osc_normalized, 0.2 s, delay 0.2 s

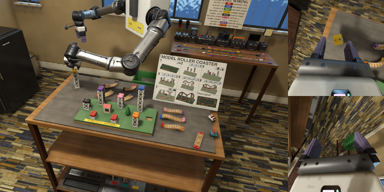R 385 -340 207, 0 0 -100, 0 -100 0, 94. L 575 52 192, -12 -65 -75, -82 49 -30, 54. Base. Camera 858 1213 782, -48 -65 -58, -83 56 6

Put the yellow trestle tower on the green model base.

[0.000, 0.000, 0.000, 0.000, 0.000, 0.000, -1.00, -0.007, -0.031, -0.015, 0.251, -0.315, -0.380, -0.16, 0.000, 0.000, 0.000]
